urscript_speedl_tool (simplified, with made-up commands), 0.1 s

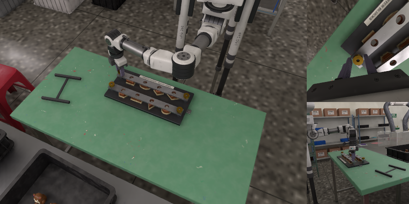R -172 957 882, 2 100 1, 55 0 -84, 36. Base. Camera 1023, 0 81 58, 100 0 0

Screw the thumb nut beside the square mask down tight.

speedl(in_tool([0.001, 0.000, 0.003, 0.04, 0.03, -2.06]), a=5)
rq_move(171)
set_base([0.000, 0.000, 0.00])
